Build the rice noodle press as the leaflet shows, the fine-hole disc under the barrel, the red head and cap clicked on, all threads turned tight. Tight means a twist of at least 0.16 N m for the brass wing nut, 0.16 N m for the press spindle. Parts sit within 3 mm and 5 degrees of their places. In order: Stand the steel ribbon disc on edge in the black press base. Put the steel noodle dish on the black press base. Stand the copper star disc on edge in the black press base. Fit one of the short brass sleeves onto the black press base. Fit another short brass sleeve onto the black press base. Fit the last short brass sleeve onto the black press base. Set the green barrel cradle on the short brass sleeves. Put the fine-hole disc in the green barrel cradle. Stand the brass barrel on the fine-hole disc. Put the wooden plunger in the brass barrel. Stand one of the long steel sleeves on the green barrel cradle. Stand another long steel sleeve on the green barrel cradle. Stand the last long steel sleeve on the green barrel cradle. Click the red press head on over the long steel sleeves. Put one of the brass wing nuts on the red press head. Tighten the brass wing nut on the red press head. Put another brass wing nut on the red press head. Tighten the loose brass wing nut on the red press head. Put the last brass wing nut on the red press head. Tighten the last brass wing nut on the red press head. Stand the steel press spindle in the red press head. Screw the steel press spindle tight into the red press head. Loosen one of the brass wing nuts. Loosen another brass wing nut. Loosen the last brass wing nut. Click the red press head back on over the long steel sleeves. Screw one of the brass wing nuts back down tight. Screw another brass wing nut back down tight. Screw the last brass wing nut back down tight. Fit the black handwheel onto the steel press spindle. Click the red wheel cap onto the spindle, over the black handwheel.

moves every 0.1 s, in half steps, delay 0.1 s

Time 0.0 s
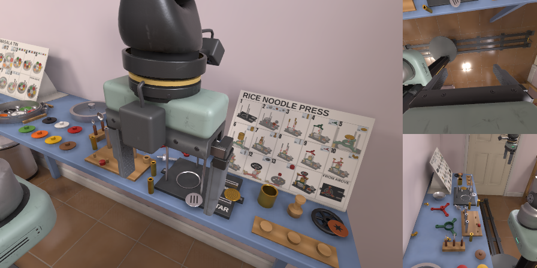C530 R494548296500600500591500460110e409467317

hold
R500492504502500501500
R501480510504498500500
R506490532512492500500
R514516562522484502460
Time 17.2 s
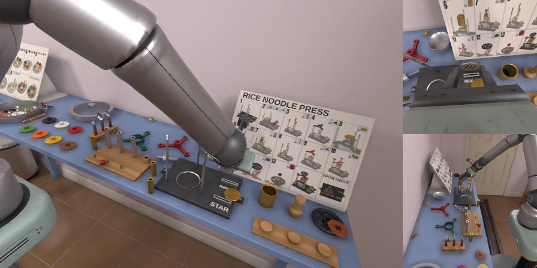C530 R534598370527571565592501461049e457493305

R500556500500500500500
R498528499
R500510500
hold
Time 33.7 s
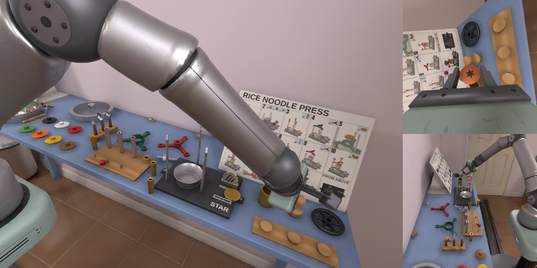C530 R569598344553574540452566442049e466503313

R389508517549562565500
R388514519544564566500
R388516519540564569500
R390520520536562568500
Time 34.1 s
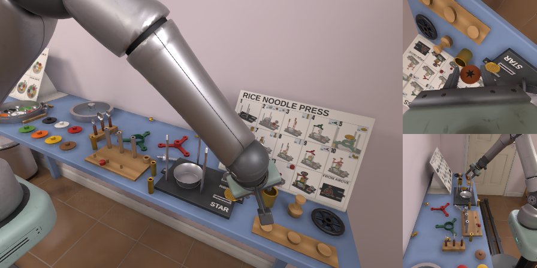C530 R545600348537580547410543498049e458493320

R399526516530558563500
R430532511520540545500
R464536506509520524500
R485528502504508509500
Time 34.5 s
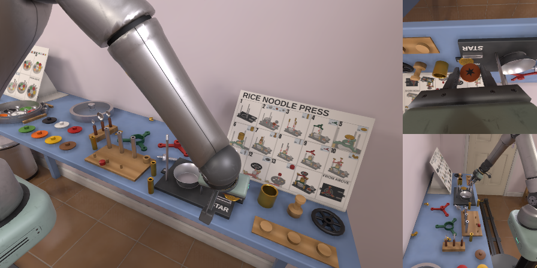C530 R527606351523582552407503536049e454489324

hold
R500502500
hold
hold
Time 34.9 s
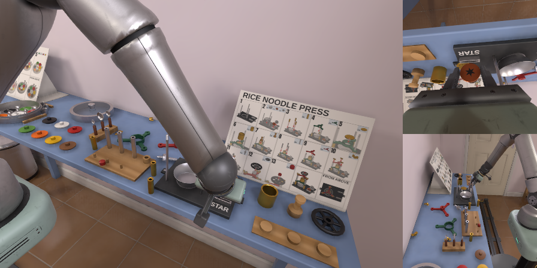C530 R526608352522582552408501538049e455490323

hold
R499506502502502501500
R499512502
R500514500
R500512500
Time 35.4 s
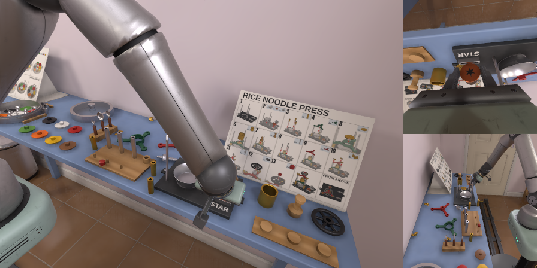C530 R526610352522582553408500539049e456491323

R500508500
hold
hold
hold
R500506500
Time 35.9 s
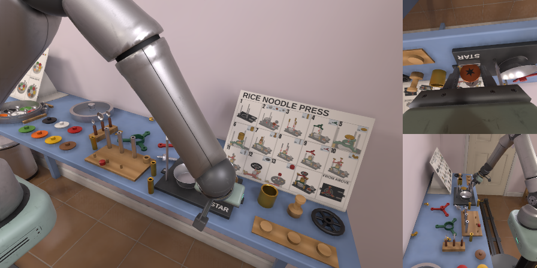C530 R526612352522582553408500539049e457492323

R500510500
R500510500
R500506500499500502514
hold
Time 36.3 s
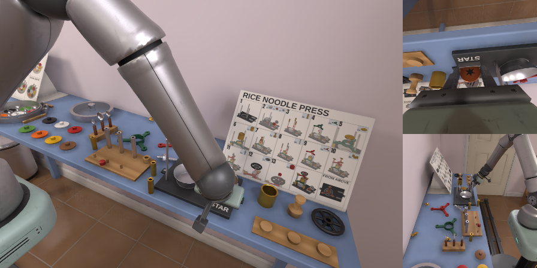C530 R526613352522582553408500539049e458493323

R500500500500500500500
hold
hold
hold
R500482500
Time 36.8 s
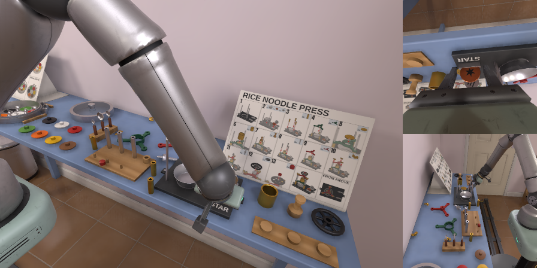C530 R526613352522582552408500539063e458493323

R500458500
R500432500
R500410500
R500394500
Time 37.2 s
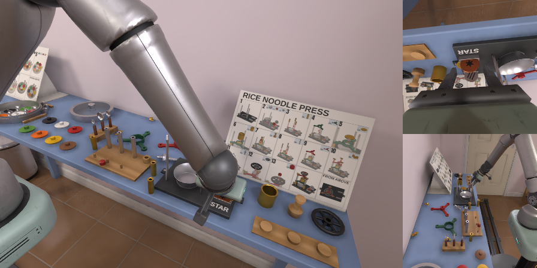C530 R526605352522582552408500539063e453489324

R497388501500498500473
R489390503500496500500
R476396504499490502500
R449420511501478503500
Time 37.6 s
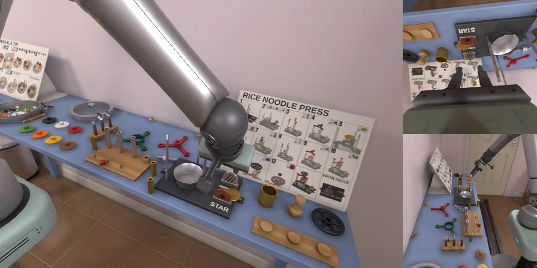C530 R525581352522582553408500538036e440479326

R422452516502466504500
R403494521505458503500
R393528522506456501500
R396552521508458502500
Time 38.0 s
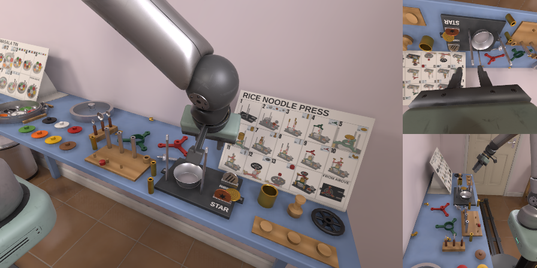C530 R509570355508582557401498516036e429473325

R401566520510460503500
R410576518511462502500
R413578515512464500500e537518492
R419576514513468501500
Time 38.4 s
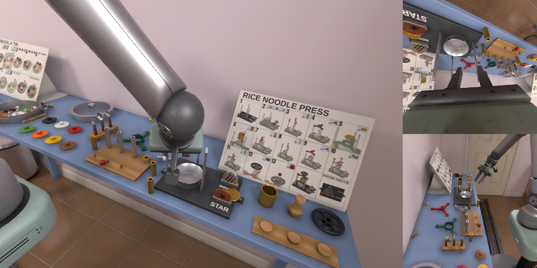C530 R488583360489578562401497486036e430474325

R427572512513472501500
R452562510509480501500
R476548504
R493528500500498500500
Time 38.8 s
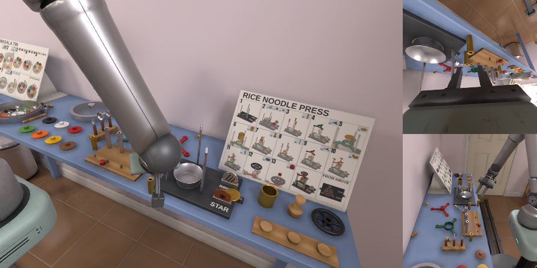C530 R473599363476572565406500465036e440479323

hold
R500502500
hold
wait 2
R501520498
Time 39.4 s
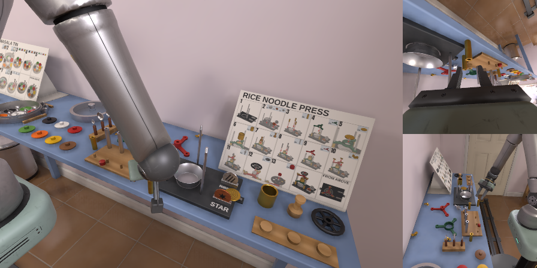C530 R472603363475572565407500464036e443481324

R501538498
R503538499
R500526500501498498500
R500514500
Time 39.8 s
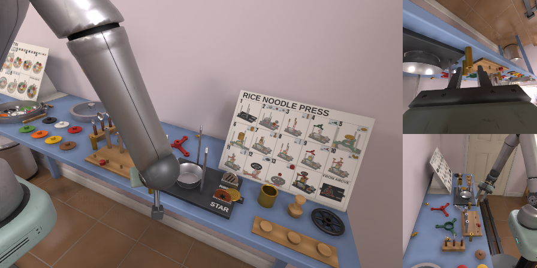C530 R472609362475572565407499464036e448484323

R500504500500500500500
hold
R500500500500500500464
hold
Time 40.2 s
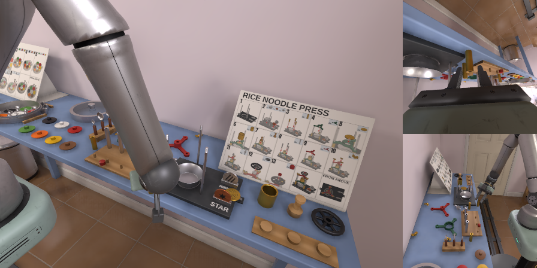C530 R472610362475572565407500464036e450486323

hold
hold
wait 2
R500482500
R502458501
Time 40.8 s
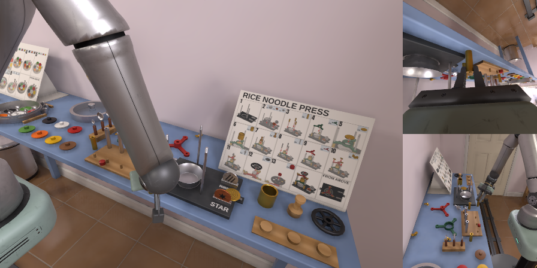C530 R472610362475572565407500464017e450486323

R501428503
R504404505
R506390506
R508388507
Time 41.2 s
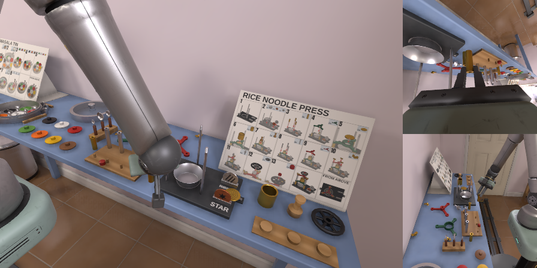C530 R472596363475572565407500464017e438477324

R509388508
R508390510
R510396511
R513408513
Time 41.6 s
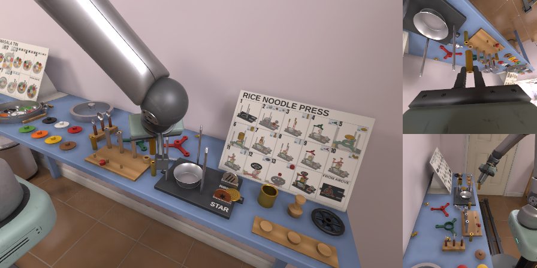C530 R474571365475572565407500464017e420470324

R519436519502498501500
R525466524
R530488528500498500500
R528502527500498500500
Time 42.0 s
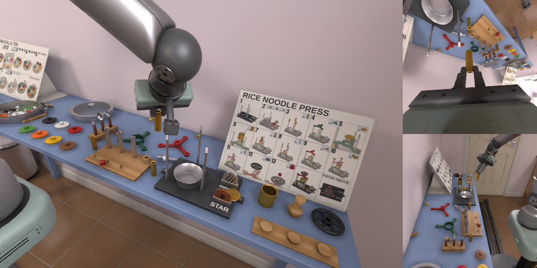C530 R478556368474572565407500463017e416468324

R519520519
R508530510
R501522503
R500508500
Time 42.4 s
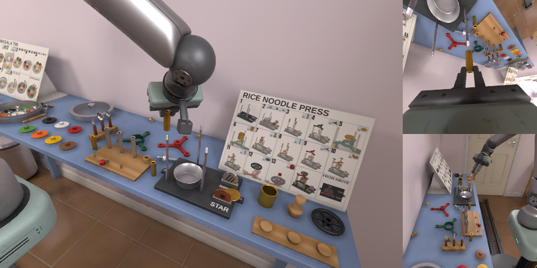C530 R482560373473572564408500462017e421470326

R501502498
hold
hold
hold
R502508501
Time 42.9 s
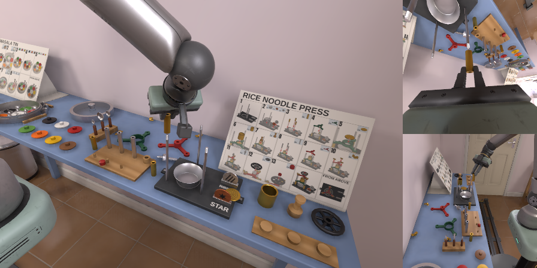C530 R483561373473572564407500462017e422470326

R502516501
R500516500
R500512500
R500508500
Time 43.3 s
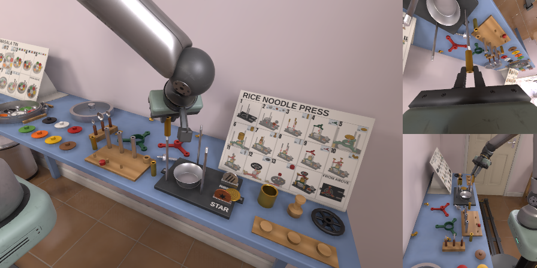C530 R483563373473572564407500462017e424471326

hold
hold
hold
R500516500
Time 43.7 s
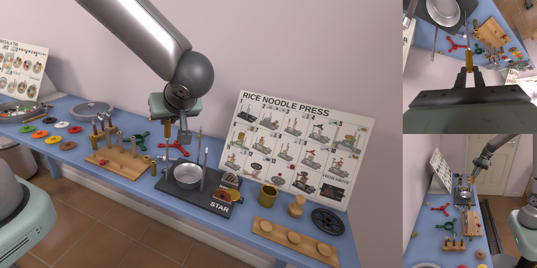C530 R483564373474572564407500462017e424471326

R500538500e522508495
R500560500
R501574498
R500582500
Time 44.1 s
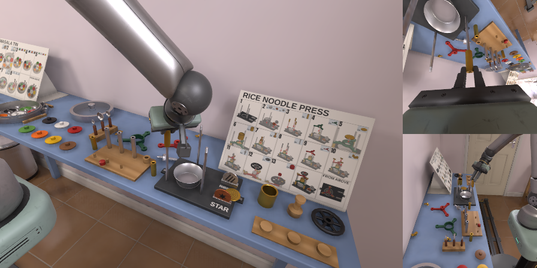C530 R483574373473572564408500462017e429473326

R500582500
R500582500
R502582501
R502574501
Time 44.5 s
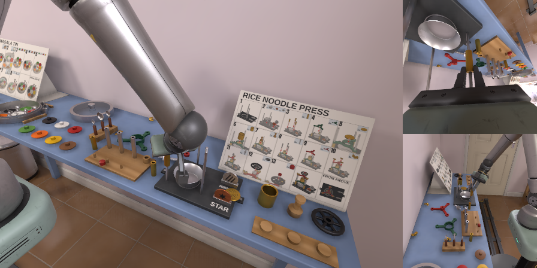C530 R483593373473572564408500462017e441479327

R500564500
R500548500
R502532501
R500516500
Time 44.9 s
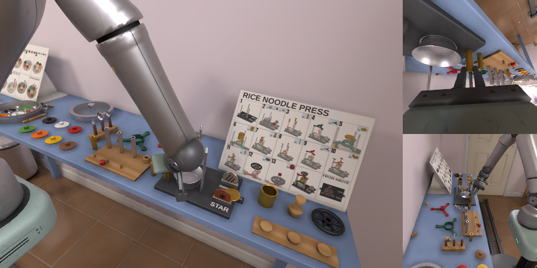C530 R483606373473572564407500462017e450486328

R502506501500500500513
R502502501
hold
hold
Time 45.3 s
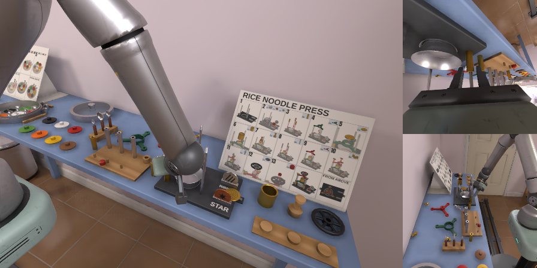C530 R483607373473572564408500462030e452488328

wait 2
R504486486
R510468471
R516446458499498497500
R519426453499492495500
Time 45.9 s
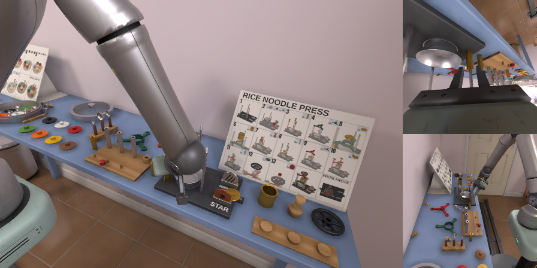C530 R484604370474572564407500462030e450486327

R513406463496482488500
R504396479491472480506
R491392499489462475500
R484392514489456472500
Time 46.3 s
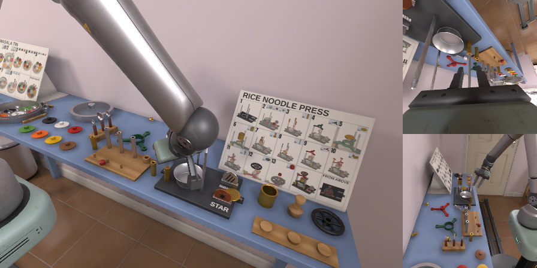C530 R487584362473577558413507450030e437477325

R480398521487446471500
R478408524484436472500
R477432526483430474500
R477458526484426476500
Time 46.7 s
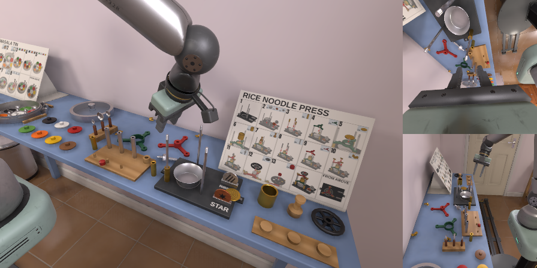C530 R483562366472588538443517420036e420470327

R477484526484422483500
R477504526483422490500
R476526525483422494500
R476546525484422500500e531514526
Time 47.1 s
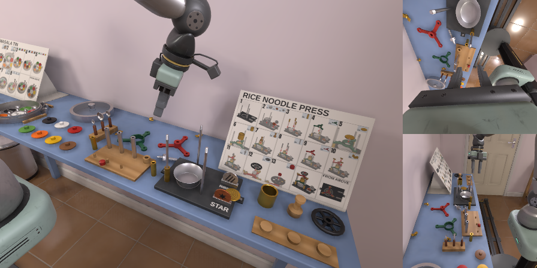C530 R478557371470595509499509400036e417469332

R477570526485422505500
R479590523485426510500
R479602523486436512500
R482608517487448513500
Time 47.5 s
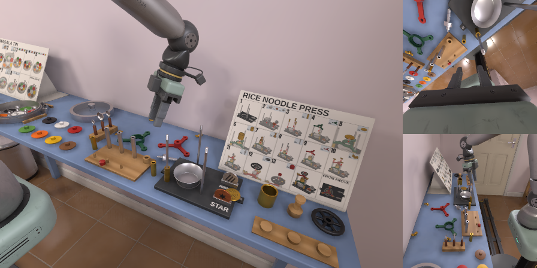C530 R472571377471594480555499417036e427474339

R488608512491464511500
R493602508496478507500
R496582502
R500556500
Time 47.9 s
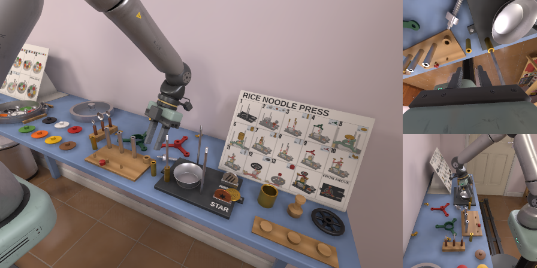C530 R470595380471589465577500437036e440484350

R500528500
R500510500
hold
R500500500500500500500
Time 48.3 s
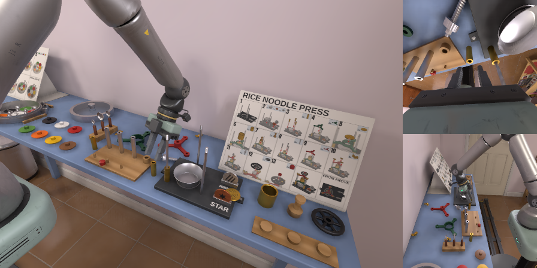C530 R470603380471589465578500437036e443487353

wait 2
R500518500
R501538498
R503540499
R500528500
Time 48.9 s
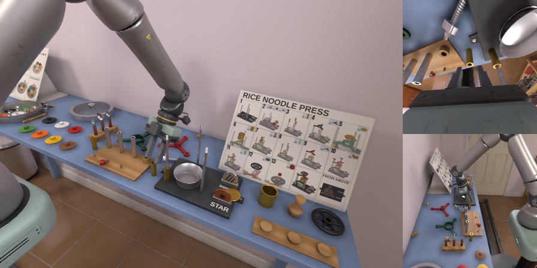C530 R470607380471589465578500437036e445489354

R500514500
hold
R500500500
R500500500500500500464
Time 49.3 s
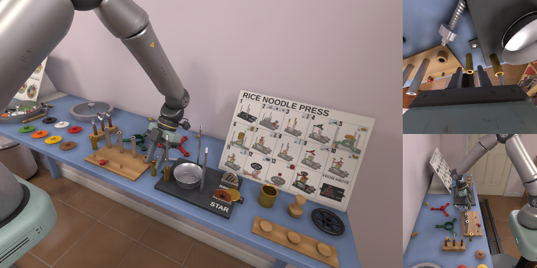C530 R470611380471589465578500437036e447491355

hold
hold
hold
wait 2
R500482500e497490489
